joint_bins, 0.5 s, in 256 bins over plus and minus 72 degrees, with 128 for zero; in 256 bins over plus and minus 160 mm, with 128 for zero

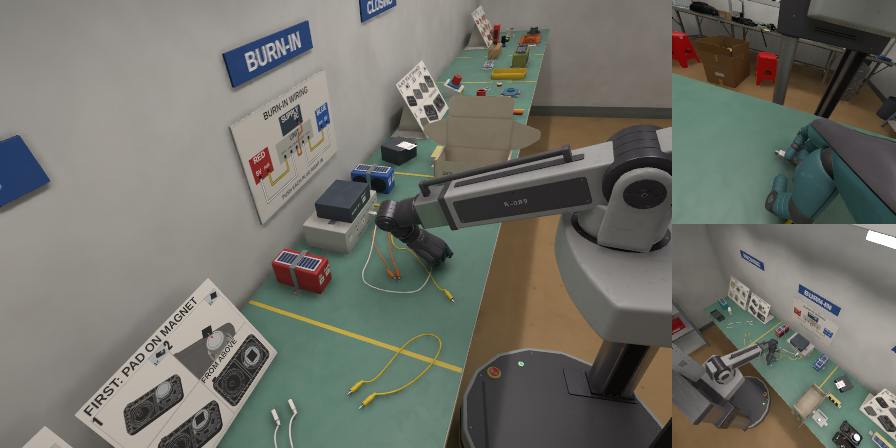R joints 14 67 53 -17 -102 -164, 411 -178 10, -4 -42 -91, -94 31 -11, 7, tips 18 29 104, 18 66 105, 6 36 87, -8 32 79, -18 32 70. Torso joints 702. Base. Camera 375 702 785, 29 -76 -58, -96 -25 -15

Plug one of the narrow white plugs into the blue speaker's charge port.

128 128 125 128 128 128 24 128 128 128 127 129 129 128 128 128 128 128 128 128 128 128 128 128 128 128
